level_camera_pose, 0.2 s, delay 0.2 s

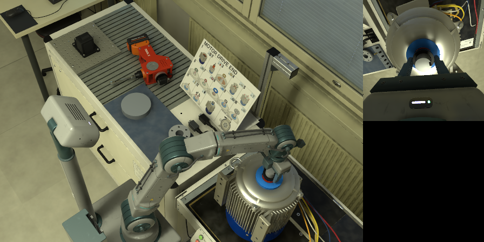R 351 1409 800, 0 100 0, 47 0 -88, 56. Base. Camera 1798, 1 81 59, 100 -2 0
R588852450500600500547500412056 B500500500

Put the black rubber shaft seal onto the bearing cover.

R588855450500600500547500412054
